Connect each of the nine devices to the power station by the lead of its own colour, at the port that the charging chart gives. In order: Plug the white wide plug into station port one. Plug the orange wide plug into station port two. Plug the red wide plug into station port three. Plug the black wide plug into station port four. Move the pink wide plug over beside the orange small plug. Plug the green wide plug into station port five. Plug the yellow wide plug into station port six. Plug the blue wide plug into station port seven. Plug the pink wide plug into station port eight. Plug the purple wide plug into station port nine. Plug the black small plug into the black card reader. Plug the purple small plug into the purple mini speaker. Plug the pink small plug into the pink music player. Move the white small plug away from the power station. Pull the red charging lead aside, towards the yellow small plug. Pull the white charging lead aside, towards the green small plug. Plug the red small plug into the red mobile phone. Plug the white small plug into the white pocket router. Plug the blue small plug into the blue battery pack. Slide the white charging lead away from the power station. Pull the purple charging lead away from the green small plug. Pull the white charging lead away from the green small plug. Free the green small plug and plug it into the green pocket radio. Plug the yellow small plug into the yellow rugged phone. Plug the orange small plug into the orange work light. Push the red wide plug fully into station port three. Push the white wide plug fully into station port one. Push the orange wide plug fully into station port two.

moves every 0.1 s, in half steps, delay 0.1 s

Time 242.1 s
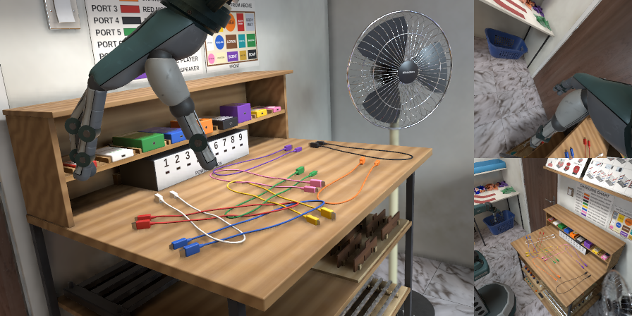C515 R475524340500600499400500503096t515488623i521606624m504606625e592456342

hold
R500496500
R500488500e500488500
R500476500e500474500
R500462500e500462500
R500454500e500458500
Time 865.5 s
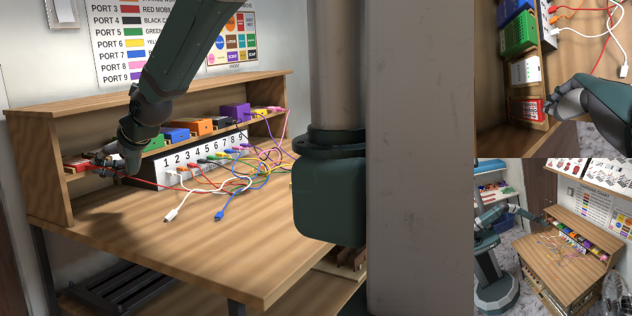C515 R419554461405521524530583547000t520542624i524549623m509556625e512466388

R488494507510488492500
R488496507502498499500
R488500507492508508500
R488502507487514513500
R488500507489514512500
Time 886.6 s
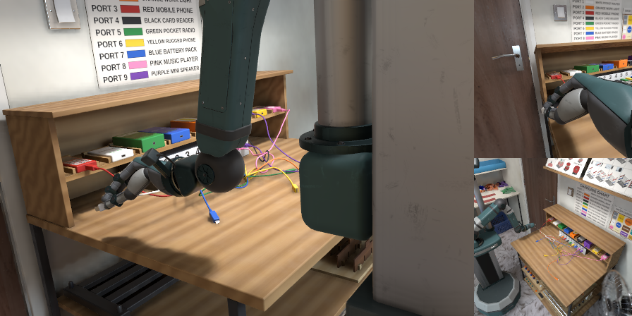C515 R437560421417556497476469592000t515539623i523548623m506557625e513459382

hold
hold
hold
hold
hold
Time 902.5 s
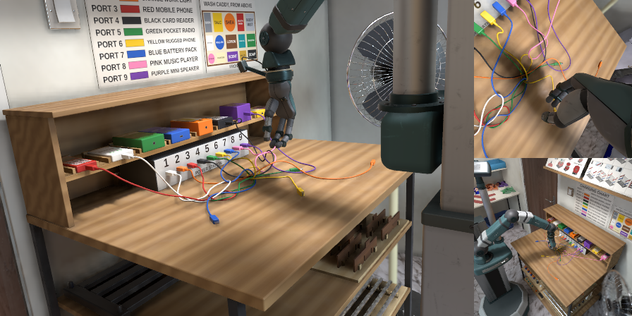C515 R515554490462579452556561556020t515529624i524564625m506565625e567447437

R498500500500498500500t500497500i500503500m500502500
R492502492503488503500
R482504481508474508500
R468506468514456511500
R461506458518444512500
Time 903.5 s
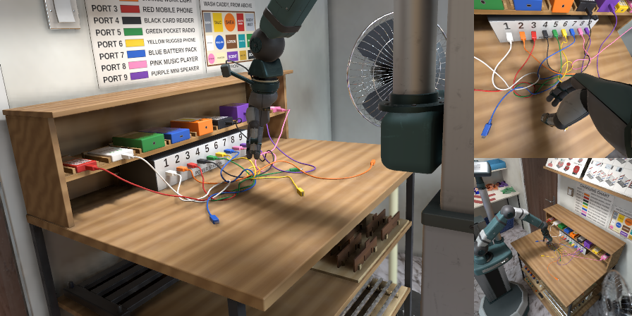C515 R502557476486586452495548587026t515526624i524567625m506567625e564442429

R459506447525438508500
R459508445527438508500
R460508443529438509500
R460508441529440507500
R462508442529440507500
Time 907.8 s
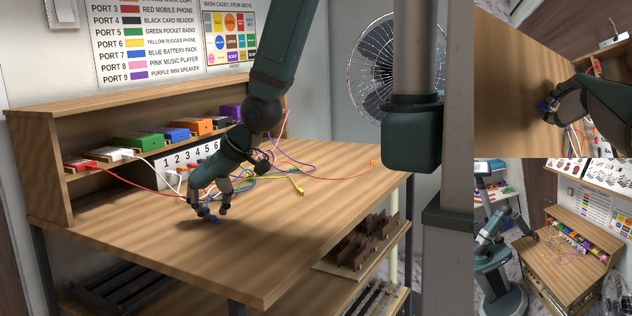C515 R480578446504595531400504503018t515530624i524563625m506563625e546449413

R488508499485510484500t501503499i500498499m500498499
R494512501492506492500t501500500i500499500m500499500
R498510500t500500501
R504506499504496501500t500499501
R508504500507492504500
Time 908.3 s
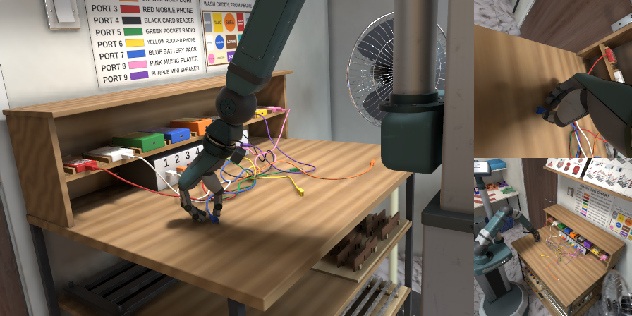C515 R478580445518597519402516510015t515532624i524562625m506562625e544452414

R512504501511488507500t500499500
R515504499514486509500
R515504497520482513500t500499500
R515506497522482513500
R513506497523480514500
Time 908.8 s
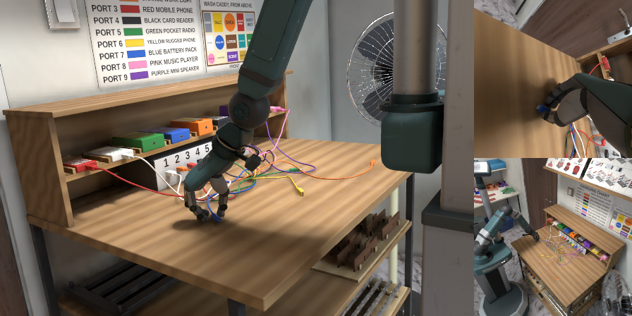C515 R480580445507594533400507499016t515531624i524562625m506562625e545450413

R513506497525480514500
R511508496522484511500
R509506498517488508500
R506506499
R504506501504498501500
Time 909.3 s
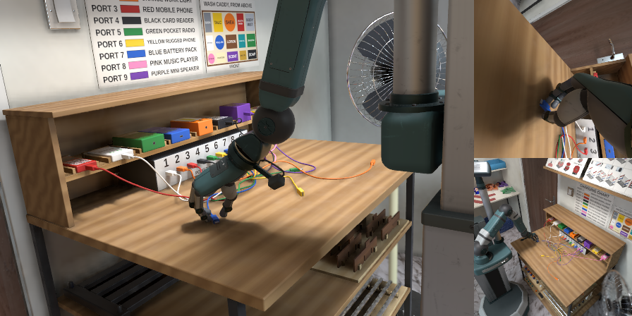C515 R481580445491587549401498486017t515531624i524563625m506562625e544451413

hold
hold
R504498501
R501492502497502497500
R495484503487510495500
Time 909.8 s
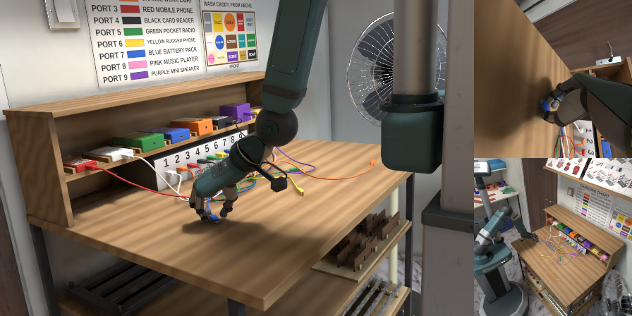C515 R481580445491587549401498486016t515531624i524563625m506562625e544451413

R489482504477518493500
R483488504471526491500
R481496504469530491500
R485504501477522493500
R492512500486512497500
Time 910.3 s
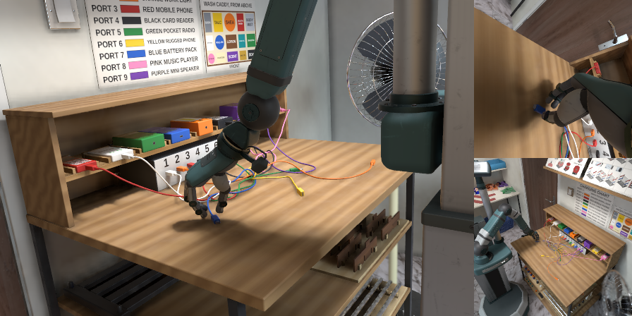C515 R479577445504595531400503503016t515531624i524562625m506562625e546449413

R496514499
R498510500498502500500
Rt501501500
Rt501501500
hold
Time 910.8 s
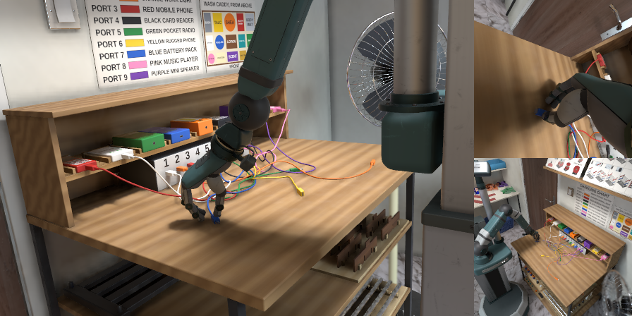C515 R478579445508597525401506509016t514531624i524562625m506562625e544451413

hold
R502506500
R506506501502498499500t502501500
R508504502504496499500t502501500
R510506500506492499500
R510506500508492500500
R508504500508492502500
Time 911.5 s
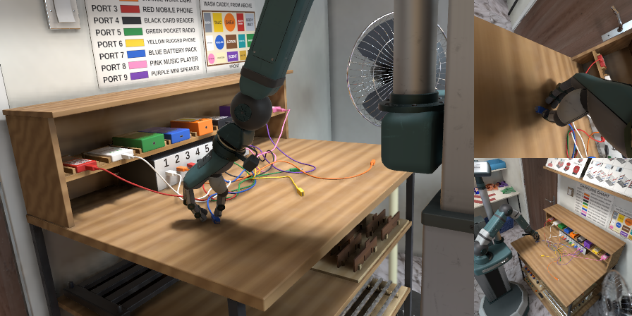C515 R479579445507596528400506506014t516533624i524562625m506562625e545450414

Rt500498501
hold
hold
Rt501499500
Rt501500500
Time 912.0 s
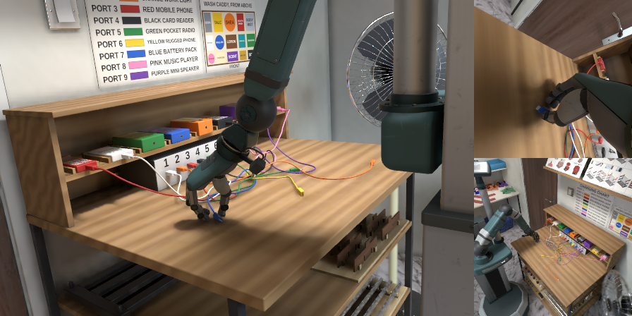C515 R480580446506595530400505503017t515530625i524562625m506562625e545450414

R500504498502498500500t501502500i500495500m500496500
R503504497508492502500t500502500
R505504495514484503500i500495500m500495500
R507504496519482505500i500495500m500495500
R507504496519480505500i500495500m500495500
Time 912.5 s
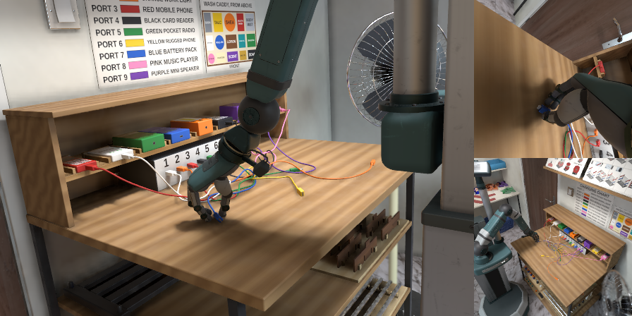C515 R480580445503594535400504498012t514531625i524558625m506558625e545450413

R508504494519480505500i500495500m500495500
R507506496519482505500t501502499i500499499m500498500
R507506497t501508498i499498499m500499499
Rt501512497i499497498m500498498
R504504501502498499500t501514496i499495498m499496497
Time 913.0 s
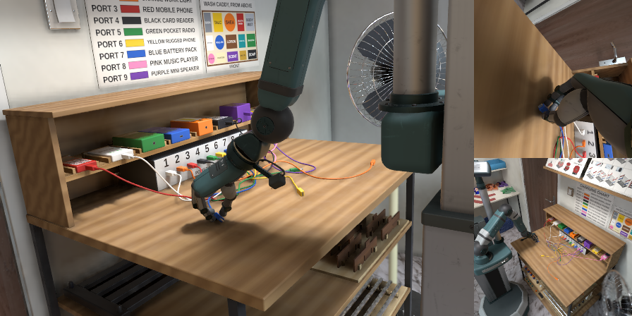C515 R481580445493587549401501484007t515532624i524554625m506553625e544451413

R504504501t502512497i499494498
Rm499495498
hold
Ri498493498
Rt502510497i498492498
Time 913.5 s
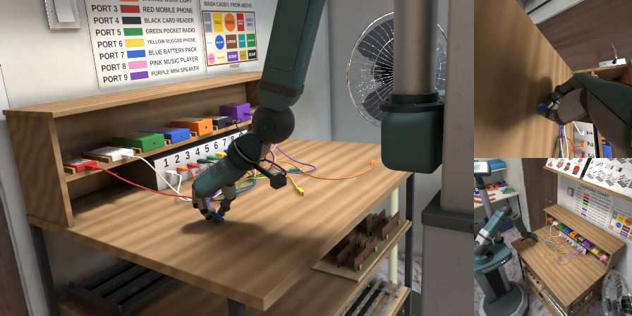C515 R481580445493587549401501484003t514535624i524555626m506552624e544451413

R504506501500502502500
R504506501495510511500
R507506504491518522500
R509506504487522528500
R509508504487522530500i498492497
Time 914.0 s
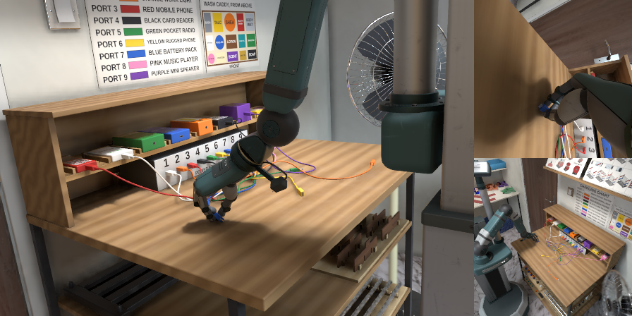C515 R481580445489588547401493490002t513535624i524554626m506552624e544451413

R507508504485522529500
R507508504485520527500t503508498i499494498m500498499
R506510501492512519500t501503500i500498500m500499500
Rt500499500i500502500m500501500
Rt500497500i500504500m500503501
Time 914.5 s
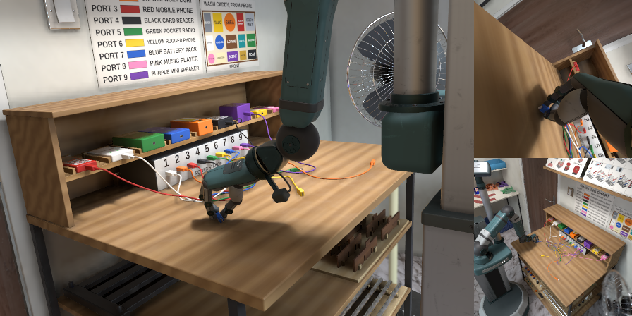C515 R483580445475588540405469509003t513534624i524553626m505552624e543455416

Rt501496499i500507500m500505500
Ri500504500m500504501
Rm500504501
Rt502496501m500503501
Rm500502501
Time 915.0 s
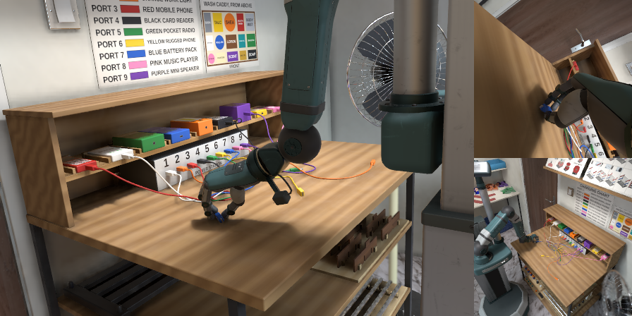C515 R483580445475588540405469510009t512533623i524559626m505556624e543456416

Rt502495502
Rt503495502m500499500
Rt503494502
hold
Rt504493502
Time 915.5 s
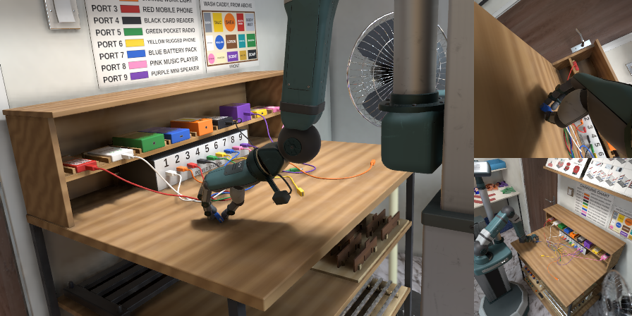C515 R483580445475588540405469510010t512533623i524559626m505558625e543456416

R500504500501498496500t504497501i500500499m501501500
R500504500503494486500t504503500i499498499m501499500
R498504500507488479500t504507499i499496499m501498499
R496504499507486477500t503509498i499493498m500496498
R494502499507484477500
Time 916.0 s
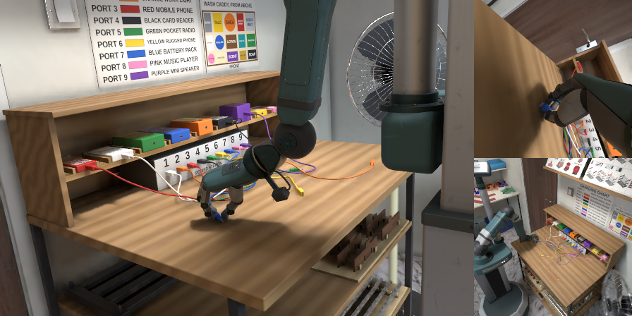C515 R483580446482589542402479503007t514535623i523558625m506557624e544453415

R494500499508484475500t502506498m500497499
R496502499508484475500t501503499i500496499m500499500
R498502500507484477500t500502500m500500501
R500504498505486479500t500501500i500497500
R500504498503492486500t500501500
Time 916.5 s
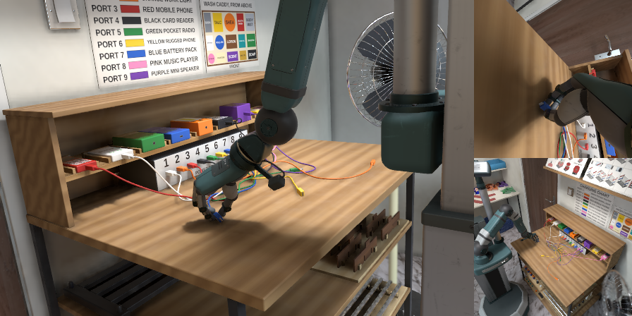C515 R481580446494588546401499489005t514536623i524556625m506556624e545451413

Rt500501500i500498500
Rt500504499i499497499
Rt501508497i499496498m500498499
Rt501510497i499495498m500497499
Ri499494498m500496499
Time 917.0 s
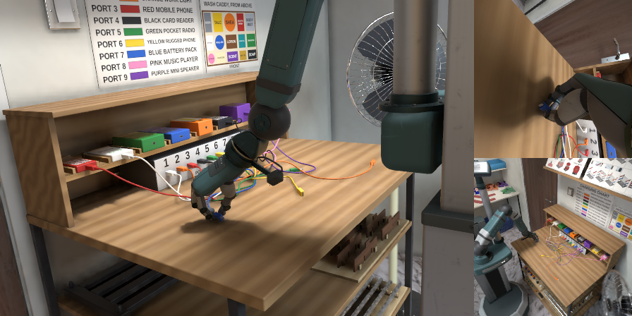C515 R481580446497588547401503487004t514536623i523555625m506555624e545450413

hold
hold
hold
R506506501495508505500
R506506501489518512500
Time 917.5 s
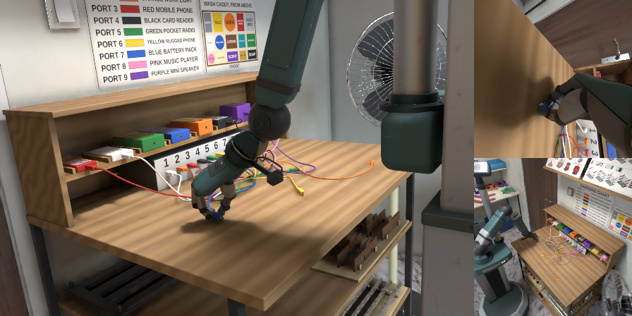C515 R481580446496589546401503487003t514536623i523555625m506554625e545451413

R508506502484522515500
R506508499485520513500
R506506499490514508500
hold
hold
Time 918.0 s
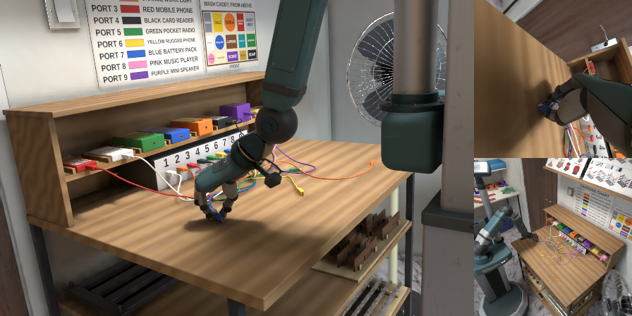C515 R482580445494592537400492503003t513536623i523555625m506555625e545451414

R502506500500500500500
hold
R502506500498502500500
R502504500492508500500
R504504501484516498500
R505502503472528498500
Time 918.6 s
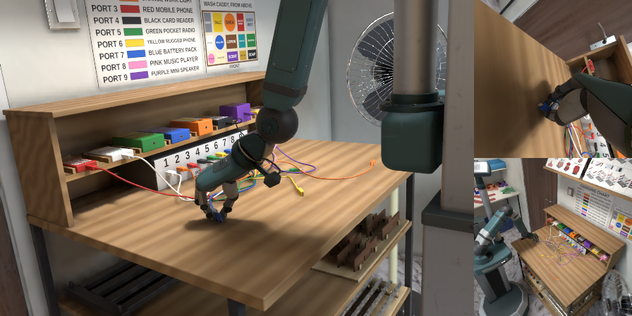C515 R482580446494594534401492507003t513536623i523555625m506555624e545451414

R507500506464538498500
R509502506463544502500
R509502506464546506500
R511504507467546511500
R513504507471546518500
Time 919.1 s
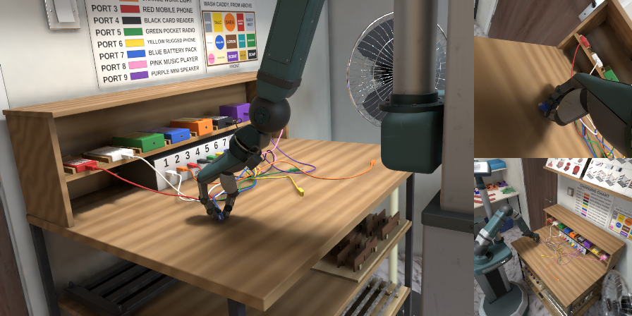C515 R484580446499600505409497542003t514536623i523555625m507555625e547449416

R515502508474546523500
R515502506475546529500
R515504506478544534500
R518504504479540536500
R518506504482538541500
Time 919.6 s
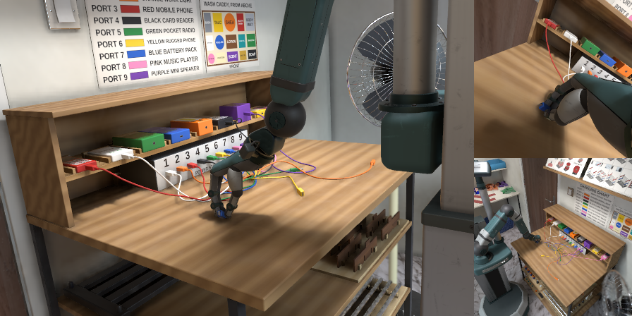C515 R486580446477597489431492572004t513536623i524555625m507555625e548450418

R519506505484536543500
R520508503485532548500
R518508502486528550500
R518510502490524553500
R518510502492520553500
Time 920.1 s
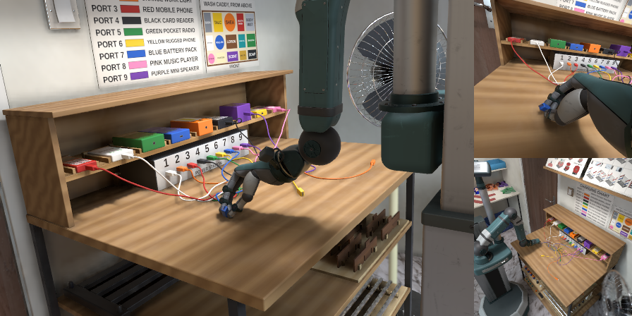C515 R488579447438578488461483590004t513536623i524554625m507556625e545458423

R516508502494514544500
R512506503496510534500
hold
R502502500500502508500
Rt502509497
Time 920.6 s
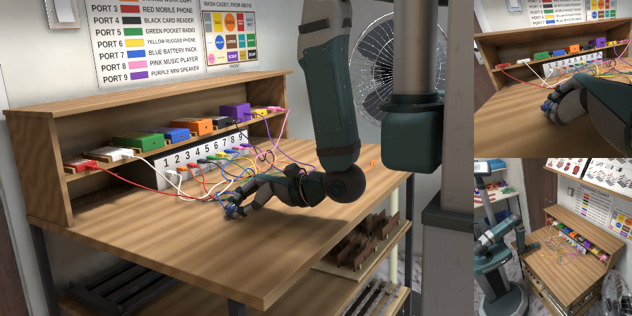C515 R491580448415552493478477595002t512537623i524554625m506553624e540474427

Rt502508498
Rt502507498i499496499m500499500
Rt502505499m499500500
Rt503506499
Rt503505499i500496499
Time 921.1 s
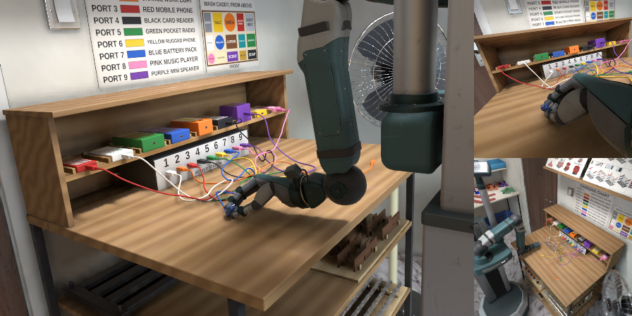C515 R491580448415551493479477595002t512537623i524554625m506553624e540474427

Ri500497499m501500500
Rt503504499
Rm501501500
Rt502503499
Ri499498499
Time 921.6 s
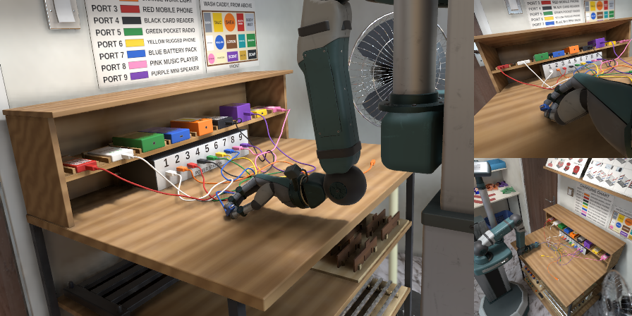C515 R491580448415551493479477595002t513537624i525554625m507554624e540474427

Rt502502499
Rt502503499
Rt502505499i499497499
Rt503506498i499496499m500499500
hold
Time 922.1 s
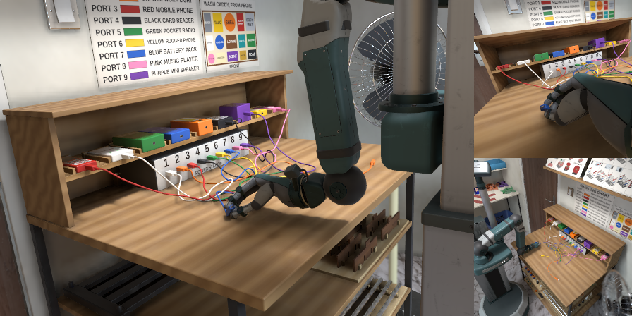C515 R491580448415551493479477595003t513537623i524555625m507554624e540474427

R500500500499500494500i499495499
R498498500502496484500
R494496499503492470500i498495498
R492494500506488456500
R492494500508482448500
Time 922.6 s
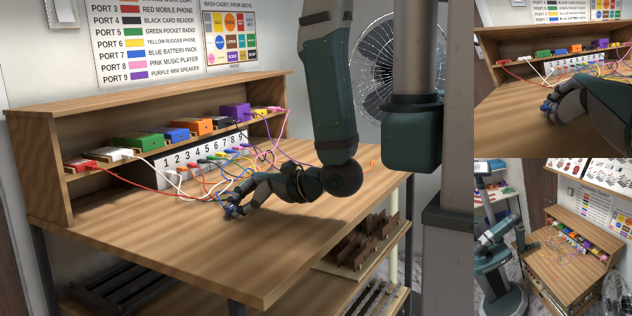C515 R490580448423564491472479594002t513537623i524554626m507554624e543465425

R492494500511478445500
R490496500510474447500t503506499
R490498500514470450500
R492500500515466452500t504507498
R492500500518462457500
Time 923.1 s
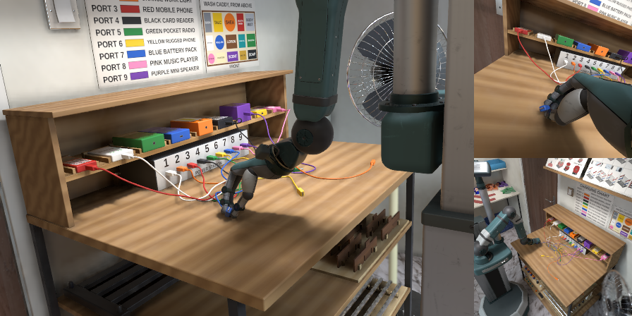C515 R489580448462592488444488582002t513536624i524554625m507554624e548451420

R492502498519458461500
R493504496521456464500t503508498i498494498m500499500
R493504494523456471500i498493498
R493504494528454478500t503509498
R495504495526458484500m500502501
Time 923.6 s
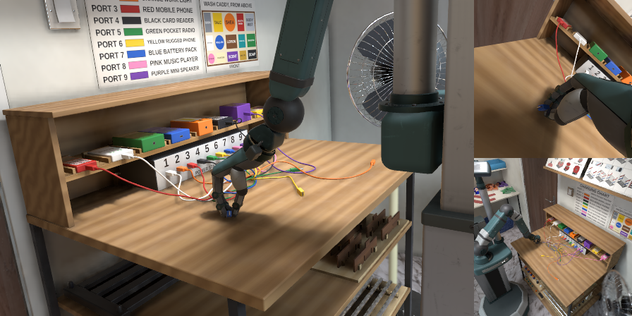C515 R488580447496600500415497553001t514537623i524555626m506552623e549448417

R497504495523466489500t502506498i499493498m500503502
R499504496516478493500t501504499i499494498m500504502
R499504498507490497500t501502499
Rt500501499i498495498
R498504500500500500500t500501500i499496499
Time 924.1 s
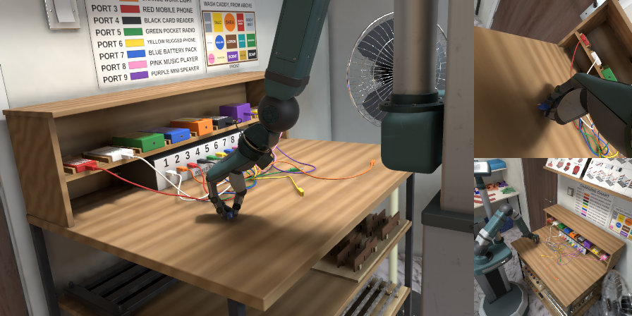C515 R488580447502599514405497532002t514536624i525555626m506552624e548448416

hold
R500504498t501506498i499495498
Rt501504499i499497499m500501501
Rt500500499i499500500m500499500
Rt500497500i500502500m500502500
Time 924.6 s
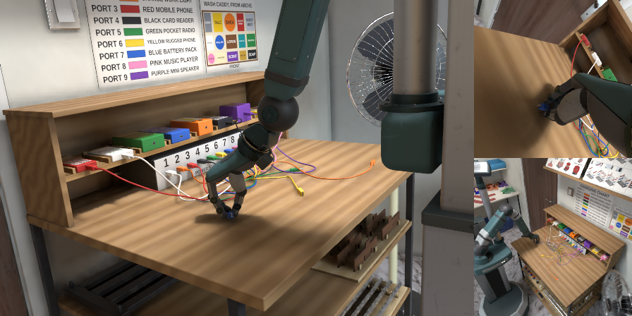C515 R488580447502599514405497532003t514536624i524555626m506552624e548448416

Rt500496500i500503500m500504500
hold
Rt501500500
Rt501495500i500511500m500513502
Ri499512499m501515502
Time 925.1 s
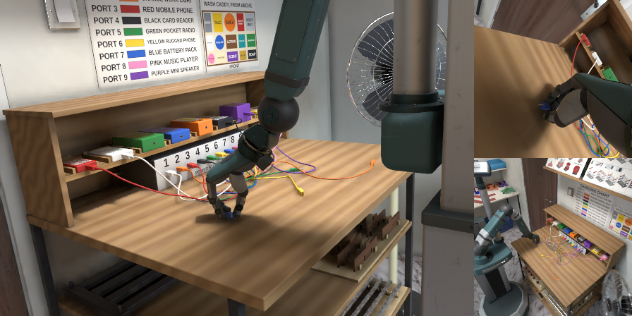C515 R488580447502599514405497532010t514532624i525560626m506556623e548448416

R500500500t501495501i500512499m501516503
Ri499506499m501510502
R500498500i500499500m500501501
Ri500496500m500497500
R498492500
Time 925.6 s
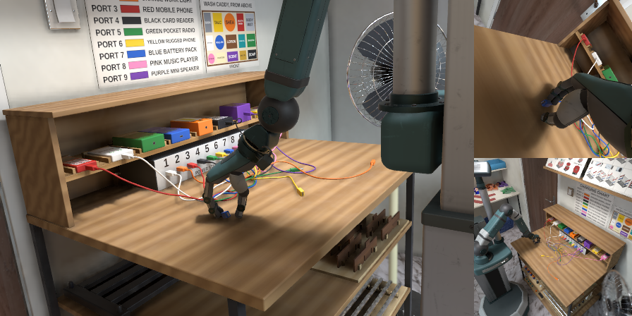C515 R488580447502599514405497532027t515527625i524570625m507570626e548448416

R500484500m500497500
R500474498504496501500m500499500
R501466494508490500500
R500462490514484501500
R501464488518478500500
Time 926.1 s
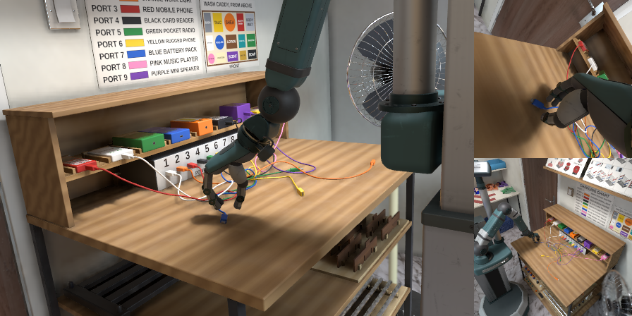C515 R488573446500598520403495526024t515527625i524567625m507567626e551443414

R501468488520478501500
R498474489516482500500
R500484492510488500500
R499494496506494499500
hold
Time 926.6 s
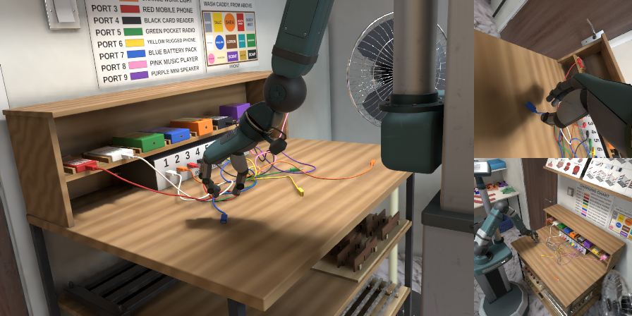C515 R488567445496595531401492511024t515527625i524567625m507567626e553439411

R500500500500500500500
hold
R500504498
R499514496501498502500
R496528493503496503500
R492542490505494505500
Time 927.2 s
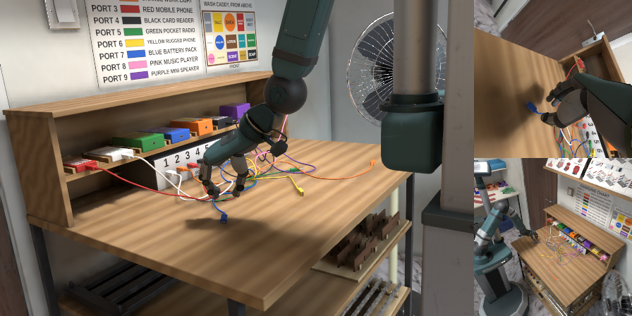C515 R488569444495595532401492510024t515527625i524567625m507567626e553440411

R492548490505494505500
R494544490505496503500
R494534492503496503500
R496522493
R499512496
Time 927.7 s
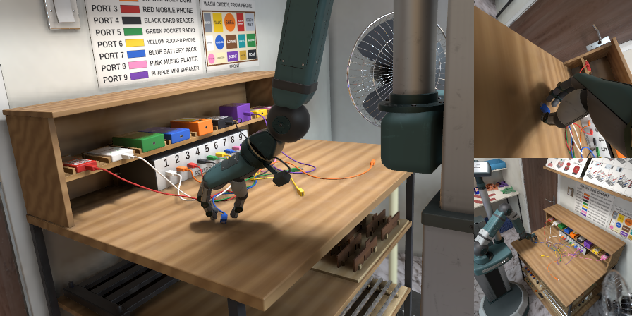C515 R486579442491593535401488506024t515527625i524567625m507567626e546449413

hold
hold
Rt501504500i500496500m500495500
R500506500
Ri500496500
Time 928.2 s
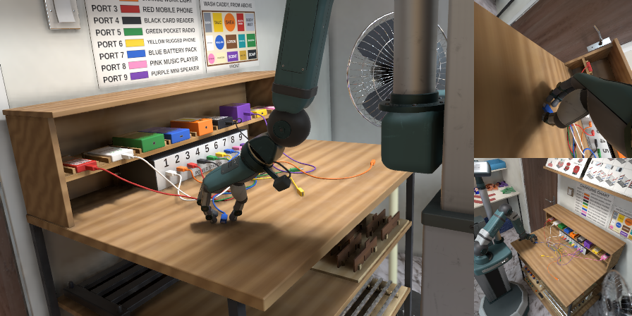C515 R486580442491593536401488505021t514529624i524565625m507564626e545450413

R498506500t502504499i499499500m500498499
Rt502508498i499497499m500497498
Rt503511497i499496499m499495498
R499506498t503507498i500498499m500497499
Rt502507498i500497499m500497499
Rm500497499
